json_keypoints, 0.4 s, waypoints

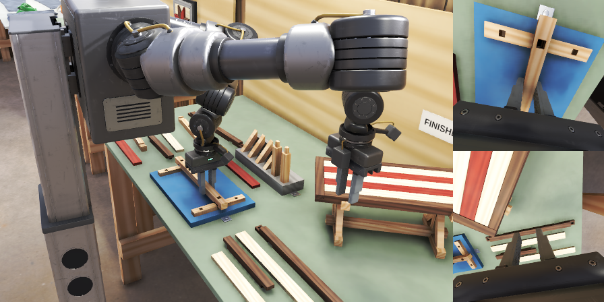R 441 -391 204, 0 0 -100, 12 -99 0, 28. L 263 -14 38, 1 1 -100, -99 -13 -1, 19. Base. Camera -108 -1026 714, 35 82 -46, 92 -39 1
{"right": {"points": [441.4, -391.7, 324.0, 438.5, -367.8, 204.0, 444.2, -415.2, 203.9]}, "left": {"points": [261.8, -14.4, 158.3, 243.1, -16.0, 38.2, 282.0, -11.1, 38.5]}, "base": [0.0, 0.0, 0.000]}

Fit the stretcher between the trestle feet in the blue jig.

{"right": {"points": [441.3, -391.5, 323.8, 438.5, -367.4, 203.9, 444.2, -414.8, 203.8]}, "left": {"points": [261.9, -14.4, 153.0, 252.2, -14.8, 33.0, 272.1, -12.3, 33.1]}}
